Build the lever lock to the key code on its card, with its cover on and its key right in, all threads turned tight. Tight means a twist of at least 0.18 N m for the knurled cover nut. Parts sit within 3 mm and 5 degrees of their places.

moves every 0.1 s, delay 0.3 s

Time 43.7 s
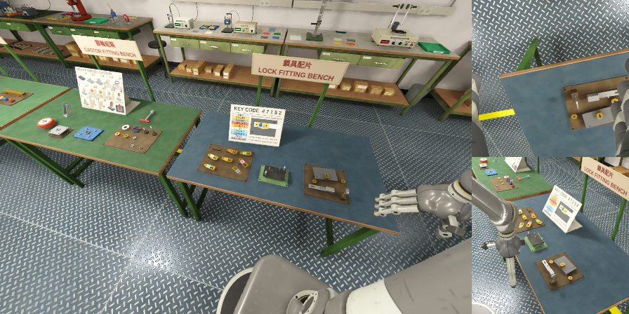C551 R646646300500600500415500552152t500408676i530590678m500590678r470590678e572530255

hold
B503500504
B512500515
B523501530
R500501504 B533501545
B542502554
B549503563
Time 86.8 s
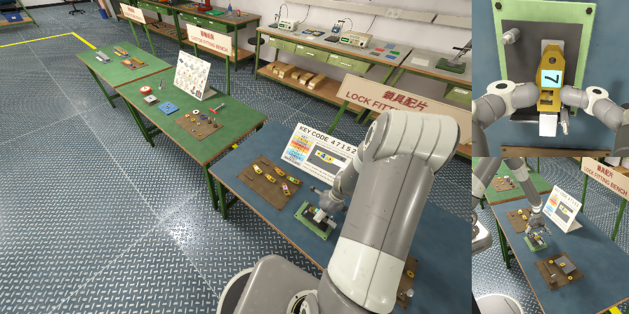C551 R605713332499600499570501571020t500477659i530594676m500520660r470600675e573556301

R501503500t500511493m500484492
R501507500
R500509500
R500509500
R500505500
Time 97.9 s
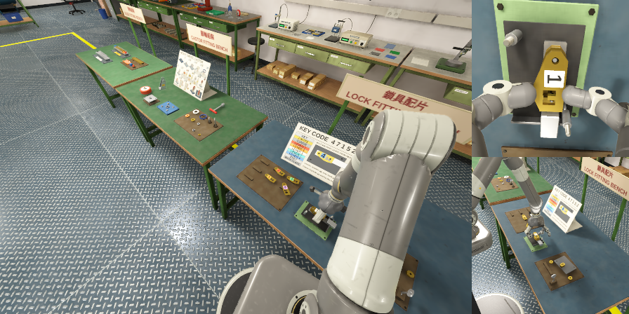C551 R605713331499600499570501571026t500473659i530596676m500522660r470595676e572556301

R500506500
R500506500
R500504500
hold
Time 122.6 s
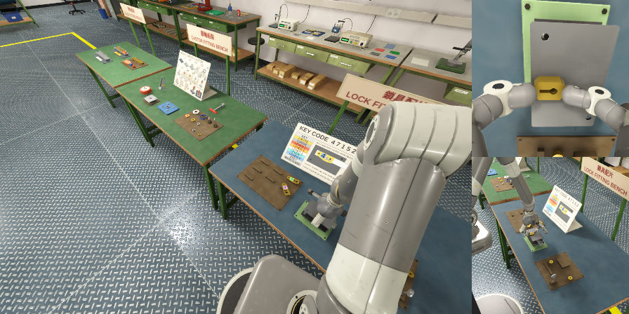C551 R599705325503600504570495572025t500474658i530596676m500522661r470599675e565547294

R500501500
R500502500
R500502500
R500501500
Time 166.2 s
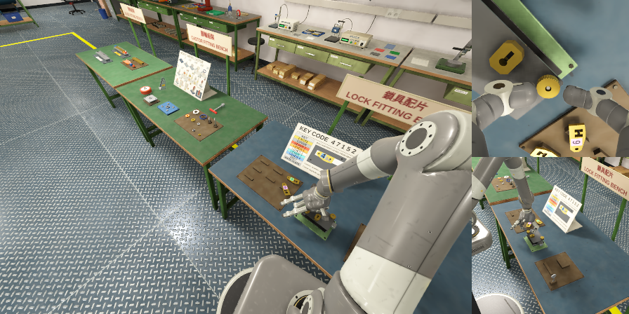C551 R588709333500600500400500500027t500474659i530621660m500523660r470622660e580550291

Rt500505499i500503497m500495500r500503498
hold
Rt500505500i500501499m500495500
Rm500494500
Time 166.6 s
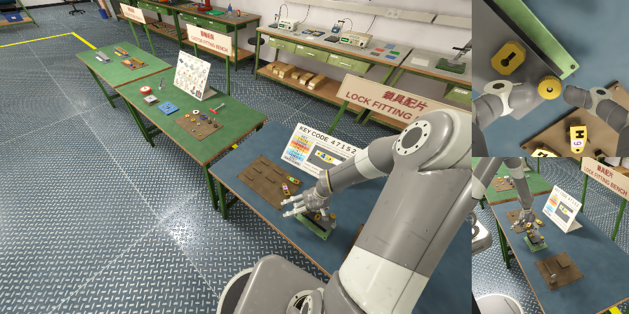C551 R588709333500600500400500500025t500475658i530624658m500523660r470624658e580550292

Rt500498500m500499500
Rt500505497i500497503m500489494r500497503
R500501500t500512493i500493506m500479487r500493506
Rt500517490i500493506m500472481r500493506
R500500500500501500500i500492506r500492506
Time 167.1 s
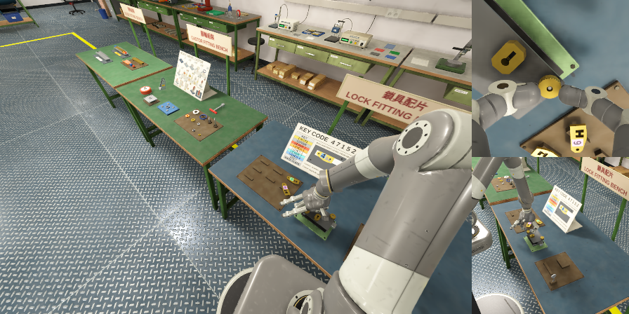C551 R588709333500600500400500500018t500477658i530624657m500518661r470625657e580550292

R502500500500509500500t500515492i500492506m500472481r500492506
R507498500500517500500t500508498i500492506m500474483r500492506
R508498501500518500500t500506499i500492505r500492505
R508498501t500507498i500492505m500473482r500492505
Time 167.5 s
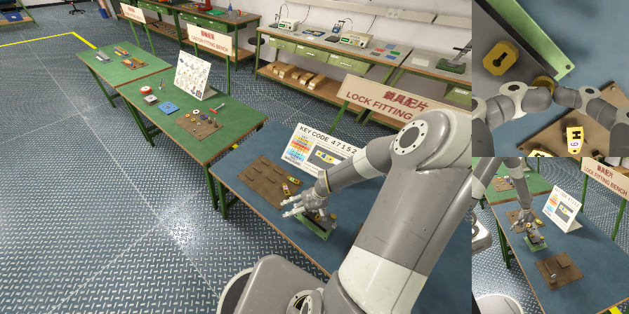C551 R587709333500600500400500509000t500492651i530614665m500511659r470614666e580550292

Rt500508497i500492505m500472481r500492505
R502500500500500500500i500492505m500471480r500492505
Rt500508496i500492504r500493504
Rt500509495m500471480r500496502
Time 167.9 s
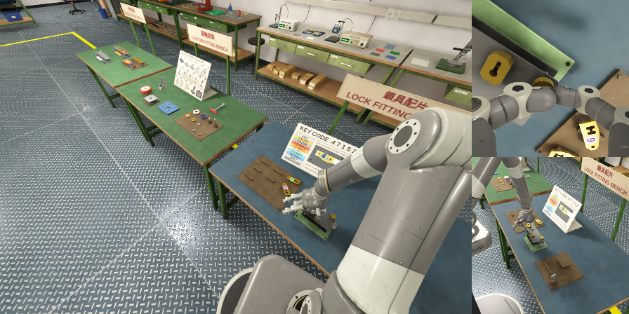C551 R587709333500600500402500521000t500494652i530606671m500512660r470606671e578550293

Rt500509494i500496502m500472480
R503500500t500508494i500496502r500498500
R501500500i500495502m500473481r500497501
Rt500504496i500492503m500478485r500492504
Rt500501499i500491504m500484490r500491504
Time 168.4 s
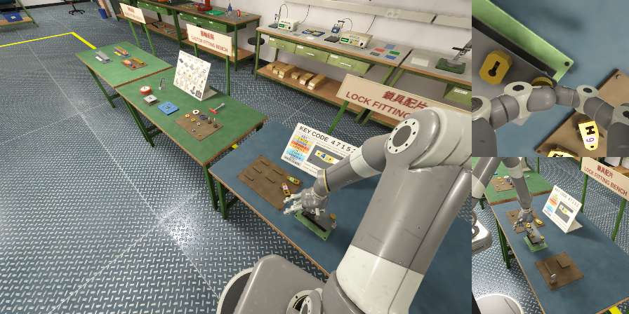C551 R586709333500600500402500520000t500493653i530597675m500510660r470599675e577550293

Rt500498501i500491503m500490494r500491504
Rt500495502i500491503m500496497r500491503
R500500500t500494503i500501499m500499499r500499500
Ri500513495r500510495
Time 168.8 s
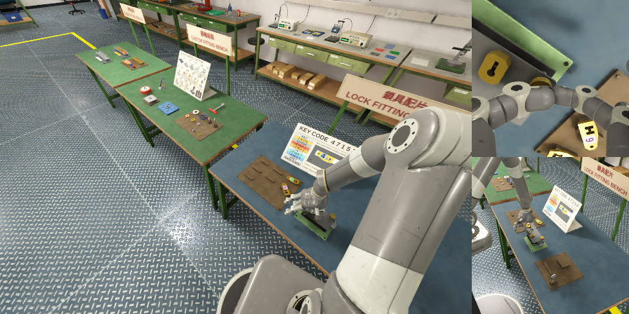C551 R586709333500600500402500521000t500491653i530587680m500509660r470589679e577550293

Ri500519492r500517492
Rt500499501i500518492m500499499r500517492
Ri500512494r500512494
Rt500496501i500513492m500505500r500513493
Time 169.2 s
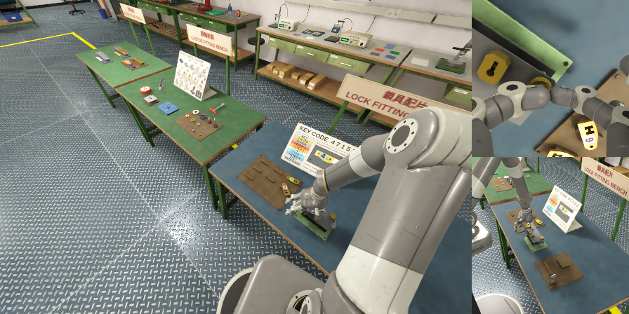C551 R586709333500600500402500521000t500486656i530592678m500509660r470592677e577550293

Rt500491502i500516489m500512501r500516489
Rt500489501i500516489m500515501r500516489
Rt500490501i500512490r500512490
Rt500492501
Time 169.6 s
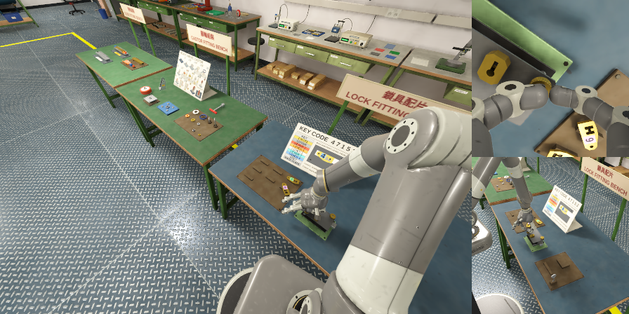C551 R586709333500600500402500521003t500484656i530609668m500511659r470610668e577550293

Rt500494502i500503497m500502500
Ri500503497m500499500
Ri500503497m500499500
Ri500503497
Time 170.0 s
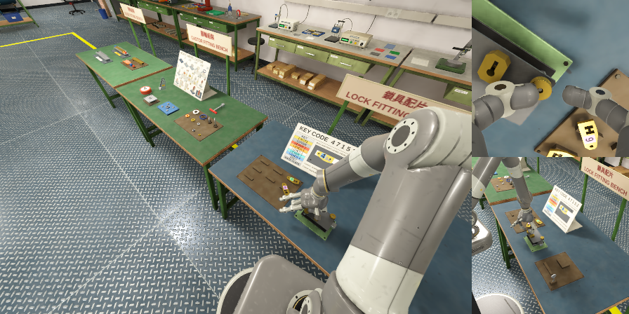C551 R586709333500600500402500521026t500475657i530620661m500524660r470624657e577550293

Rt500499502i500503497
Ri500503497
Rt500500502
R501501500i500503497
R503500499t500500501i500503497
R504500499500498500500
R505502500500492500500i500505496
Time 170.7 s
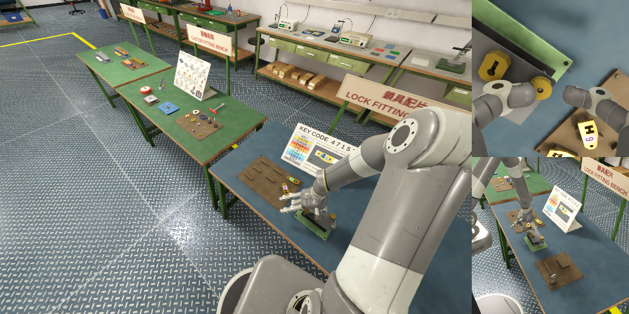C551 R586709333500600500402500521026t500474658i530617664m500523660r470624657e577550293

R505502500500488500500t500500501i500506495
R506502501501487501500t500499501
R505502501501489501500i500505496
R503500500500494500500t500500499i500505496
